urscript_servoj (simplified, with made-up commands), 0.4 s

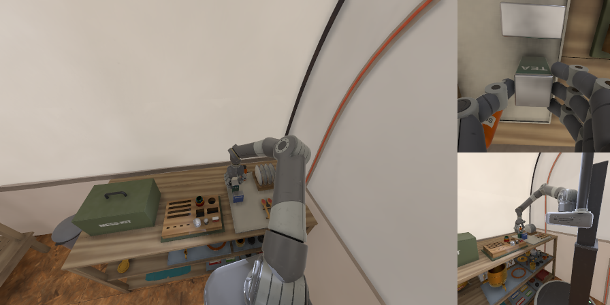R joints 37 65 43 86 -69 60 -76, 673 -95 101, 1 0 -100, 11 99 0, 49, tips 0 -37 176, 30 32 178, 0 35 178, -30 32 178. Torso joints 840. Base. Camera 22 134 959, 74 -21 -64, -27 -96 0
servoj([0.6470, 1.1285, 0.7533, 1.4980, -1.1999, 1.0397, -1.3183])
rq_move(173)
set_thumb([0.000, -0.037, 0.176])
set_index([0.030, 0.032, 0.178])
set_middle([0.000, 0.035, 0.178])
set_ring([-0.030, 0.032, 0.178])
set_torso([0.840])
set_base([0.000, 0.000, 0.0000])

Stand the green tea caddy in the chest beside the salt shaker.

servoj([0.6595, 1.0641, 0.7822, 1.5266, -1.1802, 1.0859, -1.3352])
rq_move(204)
set_thumb([0.000, -0.025, 0.173])
set_index([0.030, 0.025, 0.176])
set_middle([0.000, 0.027, 0.177])
set_ring([-0.030, 0.026, 0.177])
set_base([0.000, 0.000, 0.0004])
